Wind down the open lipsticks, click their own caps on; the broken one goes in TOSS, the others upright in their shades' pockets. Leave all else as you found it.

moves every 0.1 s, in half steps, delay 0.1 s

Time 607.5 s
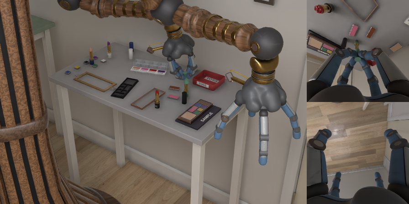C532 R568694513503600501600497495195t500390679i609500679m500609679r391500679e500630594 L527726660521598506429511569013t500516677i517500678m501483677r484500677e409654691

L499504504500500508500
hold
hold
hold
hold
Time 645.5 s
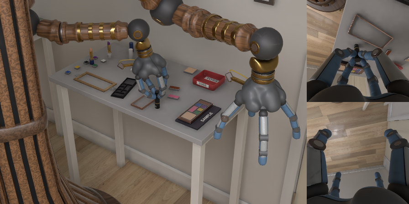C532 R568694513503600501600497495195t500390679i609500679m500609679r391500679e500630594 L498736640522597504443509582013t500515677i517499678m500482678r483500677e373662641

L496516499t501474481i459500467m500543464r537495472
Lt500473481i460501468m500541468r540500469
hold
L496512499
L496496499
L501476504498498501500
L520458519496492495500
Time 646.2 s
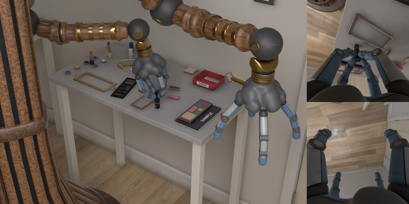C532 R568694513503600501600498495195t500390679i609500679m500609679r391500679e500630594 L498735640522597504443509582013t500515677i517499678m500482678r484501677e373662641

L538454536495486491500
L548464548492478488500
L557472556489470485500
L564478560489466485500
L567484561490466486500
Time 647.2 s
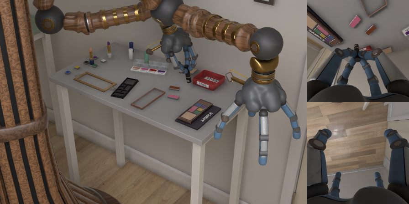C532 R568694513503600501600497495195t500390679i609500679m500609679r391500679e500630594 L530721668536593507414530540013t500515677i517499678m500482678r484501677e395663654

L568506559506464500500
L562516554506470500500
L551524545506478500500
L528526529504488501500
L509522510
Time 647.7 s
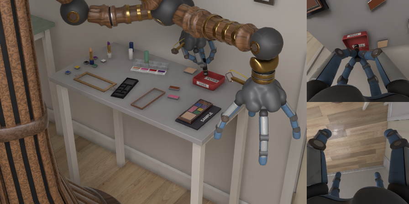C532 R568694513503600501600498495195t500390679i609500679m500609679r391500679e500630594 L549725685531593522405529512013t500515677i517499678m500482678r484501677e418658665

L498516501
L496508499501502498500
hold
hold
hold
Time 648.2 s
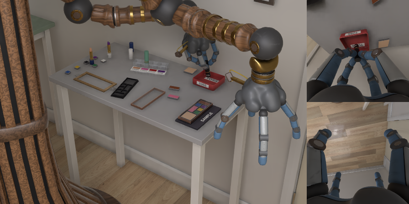C532 R568694513503600501600497495195t500390679i609500679m500609679r391500679e500630594 L550727686531592523405529512013t500515677i517499678m500482678r484501677e418658665

hold
L507518502497500511500
L518530505492500523500e626442552
L521526506493502525500
L512520507494500523500
L504514501496500516500
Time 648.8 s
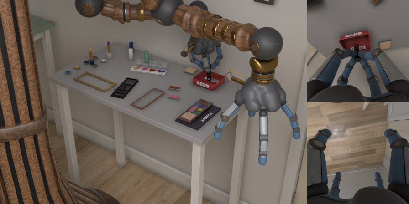C532 R568694513503600501600497495195t500390679i609500679m500609679r391500679e500630594 L553732687519596520402517512013t500515677i517499678m500482678r484501677e430652670

L500508500498502509500
L494508500
L496506499
hold
hold
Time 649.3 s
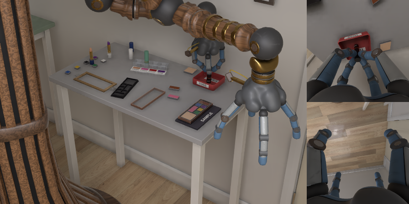C532 R568694513503600501600497495195t500390679i609500679m500609679r391500679e500630594 L554735687511598518401509512013t500515677i517499678m500482678r484501677e437649672

hold
Lt500486491i478500486m500523486r522499486
L496504501t500499500i499500500m500501500r501500500
Lt500501500i501500500m500499500r499500500
Lt500501500i501500500m500499500r499500500
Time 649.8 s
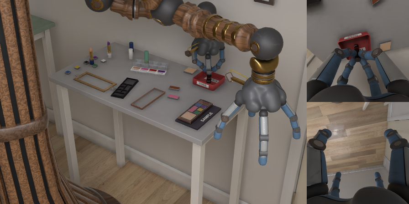C532 R568694513503600501600498495195t500390679i609500679m500609679r391500679e500630594 L554735687511598518401509512015t500516678i518499678m500481678r483501678e437649672

Lt500502499i501500499m500499499r499500499
Lt500502499i502500499m500498499r498500499
Lt500503499i502500499
Lt500502500i502500500m500498500r498500500
L496494499500500500500m500500501
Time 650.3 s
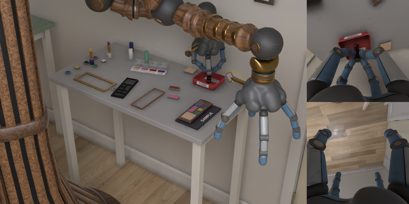C532 R568694513503600501600498495195t500390679i609500679m500609679r391500679e500630594 L554735687511598518401509512021t500519677i521499677m500478678r480501677e437649672

L494478500t500502501i501500501m500499501r498499501
L494476502t500503501i502501501r498499501
Lt500503501r498499501e554470498
L498500501t500502501m500499500e555470490
Le555472490
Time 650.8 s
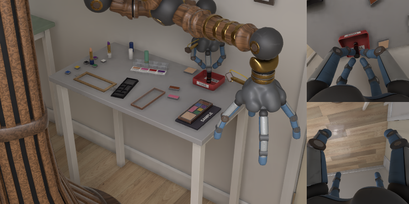C532 R568694513503600501600497495195t500390679i609500679m500609679r391500679e500630594 L554731687511598518401509511026t500523678i523500678m500477679r478501678e437650670

Le555472490
hold
L494498500t500503500i503500500m500497500r496500500e550472493
L471478515499492496500t500504500i504500500m500496500r495500500e521488494
L445458525497480490500
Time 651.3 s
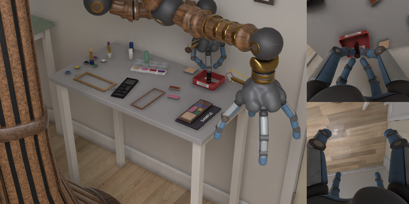C532 R568694513503600501600498495195t500390679i609500679m500609679r391500679e500630594 L554731687511598518401509511029t500524679i524500678m500476678r476500678e437650666

L422456538495460485500r498500501
L406466547491440478500
L402476549488430474500
L402482549486426475500
L402486549486424475500
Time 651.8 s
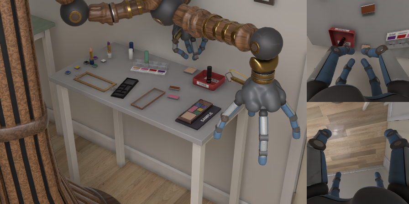C532 R567694513503600501600498495195t500390679i609500679m500609679r391500679e500630594 L534720697520596518408525469035t500528679i527500678m500473678r472500679e412660661

L402490549484422476500
L400492549481422479500
L397494552481422479500
L396494550481420479500
L396496550480420481500
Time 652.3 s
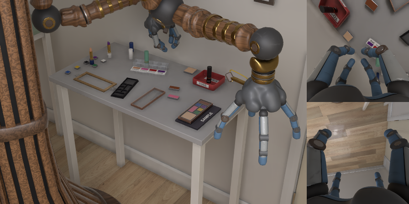C532 R568694513502600501600498495195t500390679i609500679m500609679r391500679e500630594 L508716710528594520460530414035t500528679i527500678m500473679r472500679e387663654

L398498550480422483500
L398500550482422482500
L398500550483422484500
L396500550483422486500
L398502550485422486500
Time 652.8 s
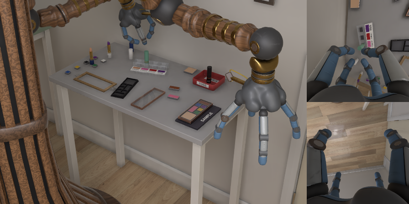C532 R568694513503600501600498495195t500390679i609500679m500609679r391500679e500630594 L477714726527593524542511410035t500528679i527500678m500473679r472500679e368662644

L400506549487422485500
L400508549490422486500
L401510547492424488500
L403516546495438491500e516504510
L409522544498454492500e510506520
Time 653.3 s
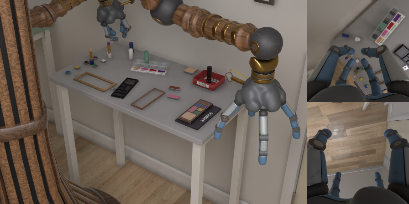C532 R568694513503600501600497495195t500390679i609500679m500609679r391500679e500630594 L450715740520593531592494461035t500528679i527500678m500473679r472500679e363660635

L434524530499474496500e515508523
L459524517500490500500
L481516508
L492510502
L498504499502500499500
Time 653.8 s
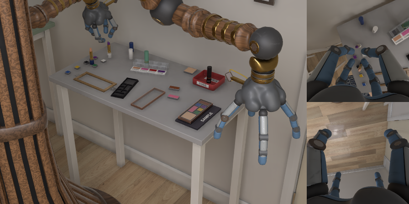C532 R568694513503600501600497495195t500390679i609500679m500609679r391500679e500630594 L437720746517593533597491477035t500528679i527500678m500473679r472500679e361659634

hold
hold
hold
L502504506498500501500t500498500i499500500m500501500r503500499
L504508513494500502500t500496500i496500500m500504500r505500499
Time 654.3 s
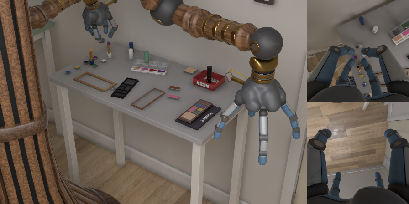C532 R568694513503600501600497495195t500390679i609500679m500609679r391500679e500630594 L437720746516593534597491477035t500528679i527500678m500473679r473500679e361659634

L508512520487500506500t500496500r504500500
L509518524478500511500t500499499i498500499m500502499r502500499
L510526526473500514500t500495497i492500496m500508496r508500496
L509534524471500515500t500499499i498500499m500502499r502500499
L508536519471502513500t500495498i492500497m500508497r508500497
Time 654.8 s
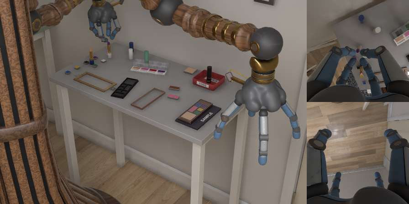C532 R568694513503600501600498495195t500390679i609500679m500609679r391500679e500630594 L440725751508598517597496478023t500522677i521500676m500479677r480500676e373662646

L503536511472502513500t500502503i503500503m500497503r497500503
L501538504482500510500t500503501i502500501m500498501r498500501
L498538501491500505500t500498499i497500498m500504498r504500498
L498530499t500496500i498500501m500502501r502500501
L498518499t500498501i499500502
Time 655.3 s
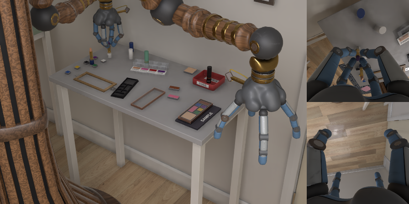C532 R568694514503600501600497495195t500390679i609500679m500609679r391500679e500630594 L441735753500600500597500477020t500521677i519500676m500482676r482500676e387663659

Lt500499502i500500503m500500503r500500503
L498504499500498500500t500497501i497500501m500503501r503500501
Lt500496500i495500500m500505500r505500500
L498502499500500500500t500495500i494500500m500506500r506500500
Lt500495500i494500500m500506500r503500500
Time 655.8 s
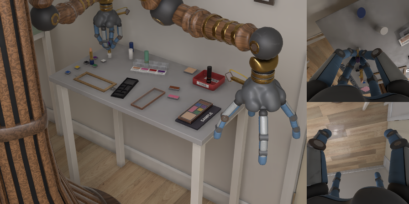C532 R568694513503600501600497495195t500390679i609500679m500609679r391500679e500630594 L441737753500600500598500478013t500517679i517500679m500484679r485500679e387663659

L498502499t500499499i496500498m500503498r504500498
Lt500494496i489500493m500511493r512500493
L498508499t500489493i482500488m500519488r519499488
L498510499500506500500t500486492i478499486m500521487r522499486
L498508499500540500500i479499487
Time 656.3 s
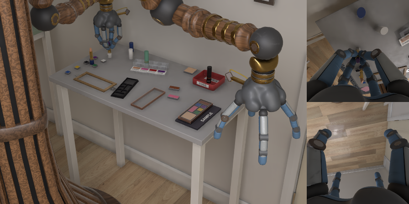C532 R568694513503600501600497495195t500390679i609500679m500609679r391500679e500630594 L441737753500600500597500477009t500514678i515500679m500486679r486500679e387663659

L498508499499576498500r521500487
L498508499499592498500t500488493
L498508499500594500500
L498508499500594500500
L498508499498594501500
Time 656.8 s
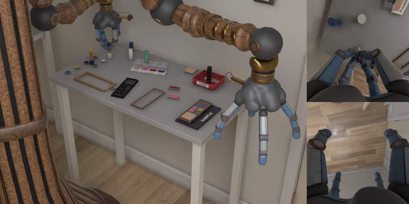C532 R568694513503600501600497495195t500390679i609500679m500609679r391500679e500630594 L441737753500600500557500418008t500514678i514500679m500486679r486500679e387663659

L498508499498596501500
L498508499499596498500
L498508499499594498500
L498508499500594500500
L498508499500596500500
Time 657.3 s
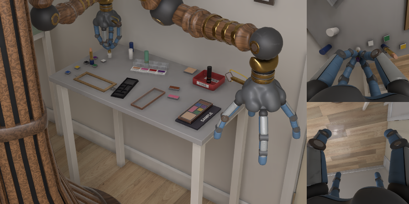C532 R568694513503600501600497495195t500390679i609500679m500609679r391500679e500630594 L441737753500600500472500404008t500514678i514500679m500486679r486500679e387663659

L498508499498596501500
L498508499498594501500
L497508497500594500500
L497508497499596498500
L497508497499596498500
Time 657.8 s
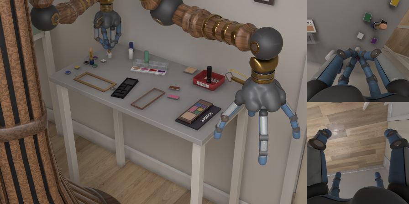C532 R568694513503600501600497495195t500390679i609500679m500609679r391500679e500630594 L441737753499600500408499462008t500514678i514500679m500486679r486500679e387663659

L498508499500594500500
L498508499500594500500
L497508497500596500500
L497508497500596500500
L498508499500594500500
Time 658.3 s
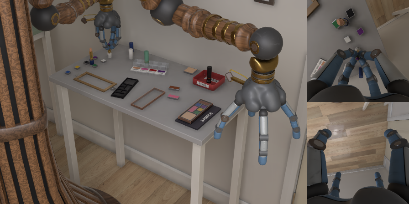C532 R568694513503600501600497495195t500390679i609500679m500609679r391500679e500630594 L441737753500600500417500556008t500514678i514500679m500486679r487500679e387663659

L498508499500594500500
L497508497500588500500t500491495i484499491m499516491r516500491
L497506497500556500500t500497498i494500497m500505497r506500497
L498504499t500501500i501500500m500499500r499500500
L498502499t500501500i501500500m500499500r499500500
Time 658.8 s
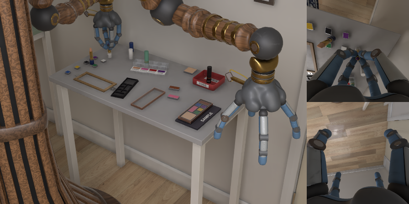C532 R568694513503600501600497495195t500390679i609500679m500609679r391500679e500630594 L441737753500600500464499593010t500515678i515500679m500485679r486501679e387663659

L498500499500494500500t500502500i502500500m500498500r498500500
L498500499500460500500i502500499m500498499r498500499
L498500499500424500500t500503499i503500499m500497499r497500499
L498502499500410500500t500502500m500498500
L498502499500406500500m500498500r497500500
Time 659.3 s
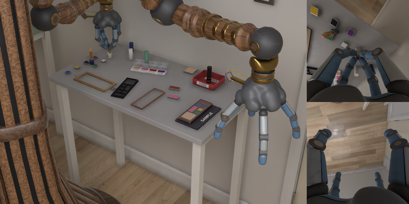C532 R568694513503600501600497495195t500390679i609500679m500609679r391500679e500630594 L441737753499600500431499573016t500518678i518500678m500482678r483501678e387663659

L498502499500406500500
L498502499500406500500m500499500
L498502499500406500500
L498502499500406500500
L498502499500406500500
